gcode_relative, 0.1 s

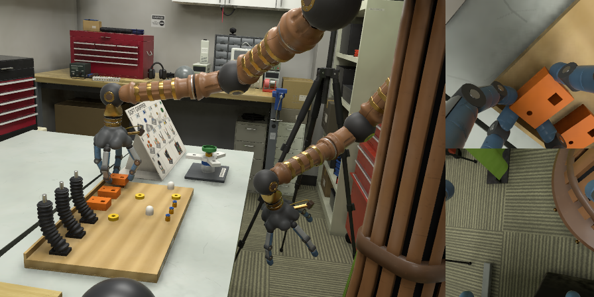R 360 17 620, 5 -52 -85, -13 84 -52, 195, tips 0 -110 179, 109 0 179, 0 109 179, -109 0 179. L 728 544 800, 0 0 -100, -58 -82 0, 56, tips 0 61 179, 18 0 179, 0 -15 178, -42 0 178. Base. Camera -601 907 1311, 82 -50 -28, -50 -86 7

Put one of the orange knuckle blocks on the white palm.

T2 G91 G1 X-0.2 Y-0.8 Z8.9 A0.0 B-0.1 C-0.2 S41.3
